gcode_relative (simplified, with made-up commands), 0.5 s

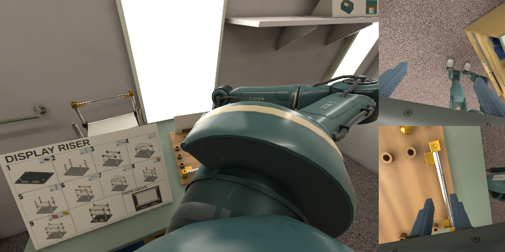R 144 -506 135, -10 14 -98, -65 74 17, 27. L 415 340 300, 0 0 -100, 0 -100 0, 110. Base. Head -64 38. Camera 67 -77 570, 34 -71 -62, -90 -44 0

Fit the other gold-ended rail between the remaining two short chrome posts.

T1 G91 G1 X-21.1 Y2.0 Z-38.0 A0.9 B1.1 C-0.3 S27.2
